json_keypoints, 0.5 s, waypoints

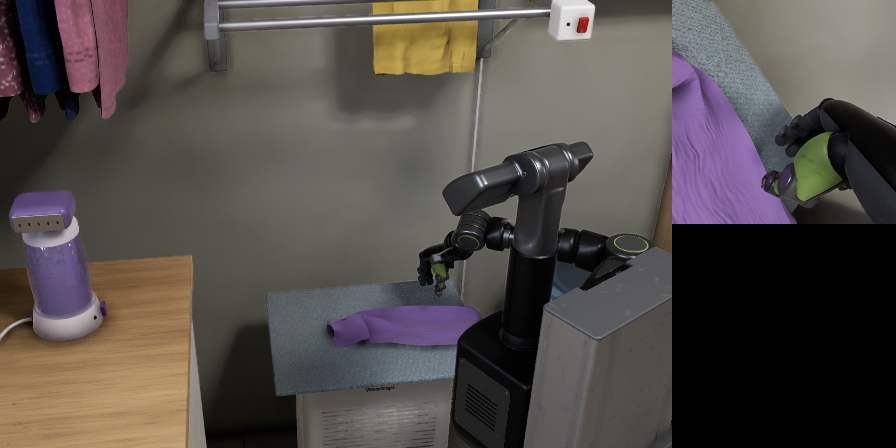R 518 -270 117, -4 3 -100, 99 -16 -4, 31, tips 16 27 113, 25 75 114, 7 74 114, -12 46 64, -26 44 58. Camera -578 814 1149, 70 -52 -50, -60 -80 -1
{"arm": {"points": [521.9, -273.2, 236.9, 492.3, -266.0, 118.0, 542.7, -274.3, 115.9], "thumb": [16.0, 27.0, 113.5], "index": [25.3, 74.9, 113.8], "middle": [6.7, 73.6, 114.3], "ring": [-12.1, 46.5, 63.5], "little": [-25.7, 43.8, 58.1]}}

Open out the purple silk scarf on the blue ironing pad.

{"arm": {"points": [576.7, -246.3, 195.9, 545.5, -229.8, 78.6, 589.2, -251.5, 74.2], "thumb": [16.6, 27.0, 113.3], "index": [25.3, 73.9, 113.8], "middle": [6.8, 73.0, 114.3], "ring": [-12.8, 46.5, 63.6], "little": [-25.6, 43.8, 57.6]}}
